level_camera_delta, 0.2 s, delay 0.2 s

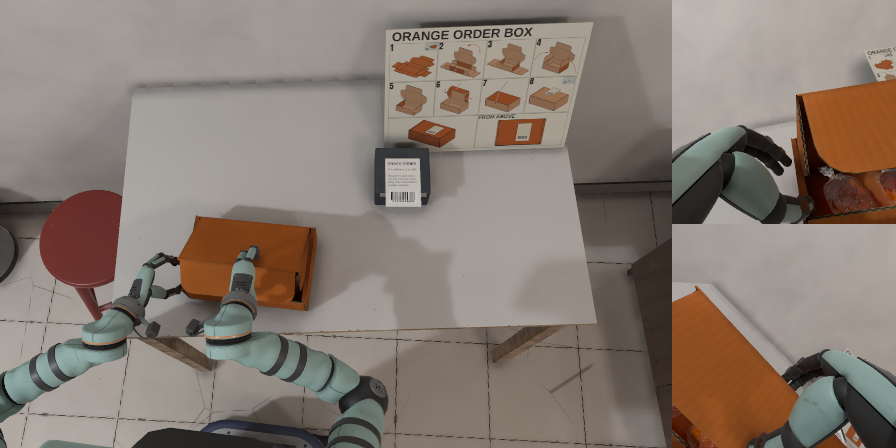R -197 1165 321, 4 95 29, 11 -30 95, 62, tips 13 2 105, 18 76 105, 3 77 105. L -356 1230 337, 59 74 32, 19 26 -95, 37, tips 16 -16 104, 18 -66 105, 3 -66 105. Base. Camera 1326, -2 94 34, 100 3 0

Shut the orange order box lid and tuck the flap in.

R501522510511499499501t500500500i500501500m500500501 L501504501500500500505t494506500i500500500m500499500 B500500500
